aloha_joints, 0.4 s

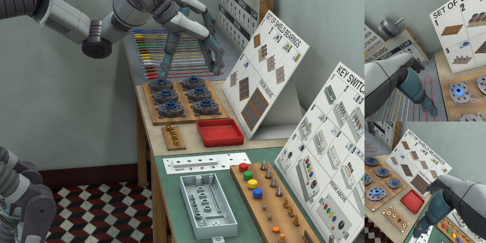R joints 36 147 -43 135 32 1 96, 476 -509 202, 0 0 -100, 100 0 0, 119, tips 21 -14 152, 30 130 154, 6 130 155. L joints 79 13 -44 116 19 -115 51, 698 -43 144, -1 0 -100, -100 0 1, 119, tips 21 13 152, 30 -130 154, 6 -130 154. Torso joints 388. Base. Camera -133 -1877 707, 36 84 -40, 92 -40 -1
[1.383, 0.221, -0.764, 2.029, 0.329, -2.003, 0.885, 1.00, 0.021, 0.013, 0.152, 0.030, -0.130, 0.154, 0.006, -0.130, 0.154, 0.632, 2.561, -0.742, 2.348, 0.566, 0.018, 1.669, 1.00, 0.021, -0.014, 0.152, 0.030, 0.130, 0.154, 0.006, 0.130, 0.155, 0.388, 0.000, 0.000, 0.000]

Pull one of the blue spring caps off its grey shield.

[1.382, 0.221, -0.764, 2.003, 0.332, -1.984, 0.878, 1.00, 0.021, 0.013, 0.152, 0.030, -0.130, 0.154, 0.006, -0.130, 0.154, 0.599, 2.555, -0.718, 2.332, 0.573, 0.015, 1.677, 1.00, 0.021, -0.014, 0.152, 0.030, 0.130, 0.154, 0.006, 0.130, 0.155, 0.388, -0.051, 0.000, 0.000]
